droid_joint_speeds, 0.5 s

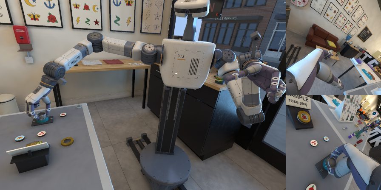R joints 55 104 -80 86 86 -32 24, 388 -723 42, 0 1 -100, 83 -55 0, 31, tips 14 22 124, 24 67 126, 7 69 126, -10 40 59, -21 40 54. L joints 42 17 -21 132 17 -85 101, 560 68 327, 52 -80 -29, -84 -53 -4, 96, tips 15 12 123, 21 -106 124, 4 -106 125, -13 -107 122, -28 -104 102. Torso joints 677. Base. Camera 969 -234 449, -91 -1 -41, -4 100 7

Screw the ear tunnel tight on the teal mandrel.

[-0.04, -0.24, 0.24, 0.11, -0.88, -1.09, 1.96, 0.83, 0.000, 0.000, 0.000, 0.000, 0.000, 0.000, 0.000, 0.000, 0.000, 0.000, 0.001, -0.002, -0.001, 0.003, -0.004, 0.00, 0.00, 0.00, 0.00, 0.00, 0.00, 0.00, 0.00, 0.000, 0.000, 0.000, 0.000, 0.000, 0.000, 0.000, 0.000, 0.000, 0.000, 0.000, 0.000, 0.000, 0.000, 0.000, 0.000, 0.000, 0.000, 0.000]
